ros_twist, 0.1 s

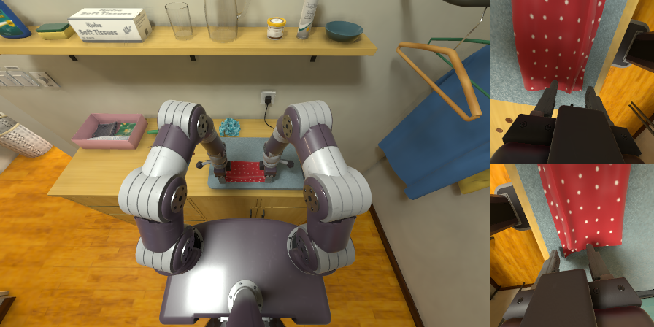R 410 -111 946, 1 -1 -100, 100 0 1, 54. L 406 113 946, 1 0 -100, -100 0 -1, 54. Base. Head 0 57. Camera 13 0 1678, 54 0 -84, 0 -100 0

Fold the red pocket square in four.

right_twist: {linear: {x: -0.014, y: 0.001, z: -0.003}, angular: {x: 0.00, y: 0.00, z: 0.00}}
right_gripper: {position: 0.054}
left_twist: {linear: {x: -0.020, y: -0.001, z: -0.004}, angular: {x: 0.00, y: 0.00, z: 0.00}}
left_gripper: {position: 0.054}
cmd_vel: {linear: {x: 0.000, y: 0.000}, angular: {z: 0.00}}
head: {pan: 0.00, tilt: 0.00}
